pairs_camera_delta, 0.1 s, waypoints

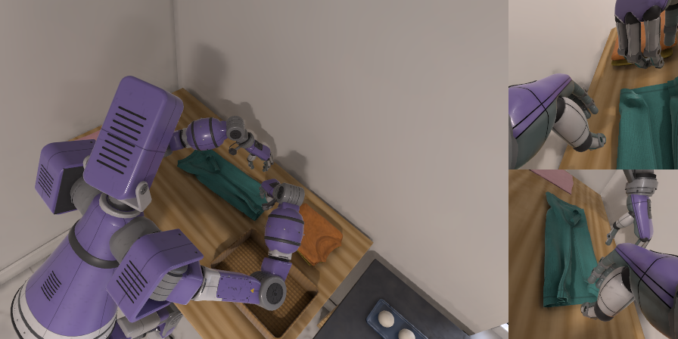R 46 118 1220, -9 59 80, -34 -78 53, 34, tips 15 23 124, 21 71 125, 4 72 125, -12 72 122. L 18 -8 1318, -8 59 80, -99 -13 -1, 34, tips 15 -22 124, 21 -71 125, 4 -72 125, -13 -72 121. Base. Camera 1888, 13 -62 -77

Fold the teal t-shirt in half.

R: position x=-15 y=+9 z=+7 rotation rx=+0.2 ry=-6.3 rz=-6.6 grip=+5 thumb thumb_x=+0 thumb_y=-3 thumb_z=+1 index index_x=+0 index_y=+3 index_z=+0 middle middle_x=+0 middle_y=+3 middle_z=+0 ring ring_x=+0 ring_y=+3 ring_z=+0 | L: position x=+13 y=+28 z=-4 rotation rx=-1.9 ry=+4.6 rz=+7.4 grip=+5 thumb thumb_x=+0 thumb_y=+3 thumb_z=+0 index index_x=+0 index_y=-3 index_z=+0 middle middle_x=+0 middle_y=-3 middle_z=+0 ring ring_x=+0 ring_y=-3 ring_z=+0 | base forward=+0 left=+0 turn_left=+0.0
